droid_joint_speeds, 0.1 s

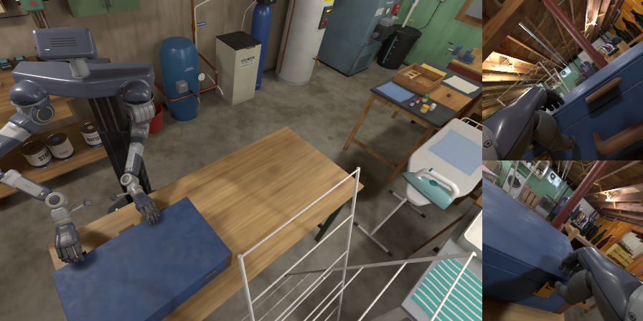R joints 35 66 -115 90 -8 -40 92, 568 -40 147, 38 15 -91, 85 32 41, 25, tips 15 33 122, 21 76 126, 4 70 126, -12 71 121, -28 73 109. L joints 29 -30 -34 94 -125 -40 117, 424 212 120, 65 38 -66, -57 -34 -75, 68, tips 15 -6 125, 21 -88 125, 4 -88 125, -12 -89 122, -27 -90 109. Torso joints 671. Base. Camera 1073 464 1235, -66 15 -73, 13 99 9

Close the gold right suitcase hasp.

[0.01, 0.10, 0.07, 0.12, 0.11, -0.03, -0.05, 0.62, 0.001, -0.013, 0.000, 0.002, -0.016, -0.006, 0.000, 0.000, 0.000, 0.000, 0.000, 0.000, 0.000, 0.000, 0.000, -0.01, -0.01, 0.01, 0.01, -0.01, 0.00, 0.01, 0.30, 0.000, 0.000, 0.000, 0.000, 0.000, 0.000, 0.000, 0.000, 0.000, 0.000, 0.000, 0.000, 0.000, 0.000, 0.000, 0.000, 0.000, 0.000, 0.00]
